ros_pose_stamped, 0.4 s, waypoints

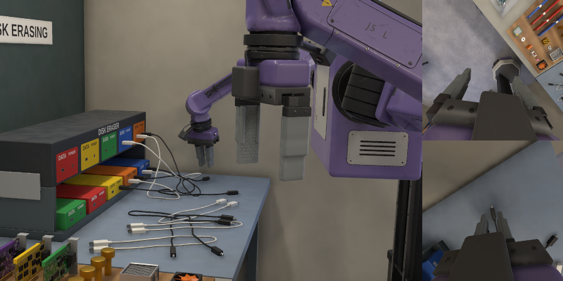R 414 -644 924, -12 -25 -96, -90 44 0, 23. L 257 522 1161, 0 0 -100, 48 -88 0, 94. Base. Camera 285 1200 1292, 6 -99 -16, -100 -7 2
right_pose: {position: {x: 0.4141, y: -0.6443, z: 0.9241}, orientation: {x: 0.526, y: -0.839, z: 0.073, w: 0.119}}
right_gripper: {position: 0.0228}
left_pose: {position: {x: 0.2567, y: 0.5223, z: 1.1612}, orientation: {x: 0.968, y: 0.249, z: 0.000, w: 0.001}}
left_gripper: {position: 0.0940}
base: {forward: 0.0000, left: 0.0000, turn_left: 0.000}

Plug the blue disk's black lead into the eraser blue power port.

right_pose: {position: {x: 0.4158, y: -0.6413, z: 0.8779}, orientation: {x: 0.533, y: -0.835, z: 0.074, w: 0.118}}
left_pose: {position: {x: 0.2571, y: 0.5222, z: 1.1611}, orientation: {x: 0.968, y: 0.249, z: 0.000, w: 0.001}}
base: {forward: -0.0001, left: 0.0000, turn_left: 0.000}
